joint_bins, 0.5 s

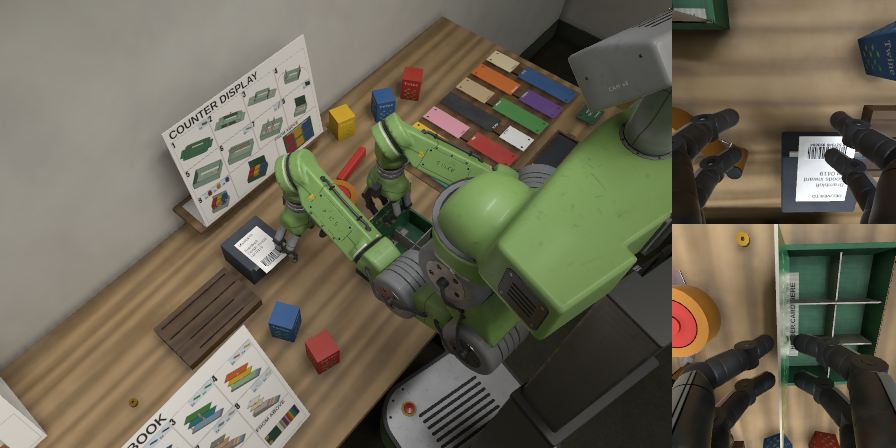R joints -38 -10 72 46 127 140 -31, 425 70 158, -1 0 -100, -96 -27 1, 16, tips 18 -16 147, 18 16 146, -18 16 147, -18 -16 146. L joints 10 -23 80 48 47 -133 -37, 472 270 135, -1 2 -100, -25 97 2, 75, tips 18 46 146, 18 -46 146, -18 -45 146, -18 46 147. Torso joints 774. Base. Camera -158 577 1272, 46 -29 -84, -55 -84 -1

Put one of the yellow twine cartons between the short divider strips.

134 116 159 119 111 151 105 32 128 128 128 128 128 128 128 128 128 128 128 128 128 150 118 115 126 131 126 153 128 128 128 128 128 128 128 128 128 128 128 128 128 128 128 128
